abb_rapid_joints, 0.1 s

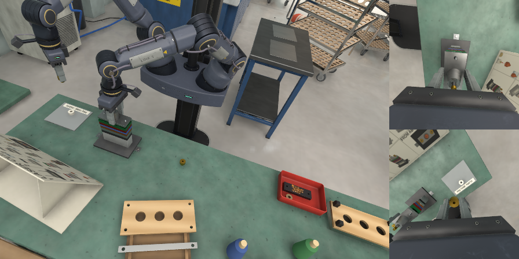R joints 27 25 20 83 -29 72 -147, 487 -369 1032, 0 0 -100, -55 -83 0, 24. L joints -31 65 13 57 -28 73 -41, 523 -125 959, 0 0 -100, 100 0 0, 50. Torso joints 536. Base. Camera 1032 253 1576, -68 -10 -73, -30 94 16
T_ROB_R: MoveAbsJ [26.8,25.0,19.5,83.0,-29.4,72.2,-146.6], vmax, fine, tool0;
T_ROB_R: g_MoveTo 23.8;
T_ROB_L: MoveAbsJ [-30.6,65.5,12.5,56.8,-28.4,73.4,-40.9], vmax, fine, tool0;
T_ROB_L: g_MoveTo 49.7;
Set_torso [535.6];
Set_base [0.0,0.0,0.0];

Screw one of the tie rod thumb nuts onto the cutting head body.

T_ROB_R: g_MoveTo 0.0;
T_ROB_L: MoveAbsJ [-30.4,66.0,12.4,57.1,-28.5,72.5,-40.9], vmax, fine, tool0;
T_ROB_L: g_MoveTo 39.7;
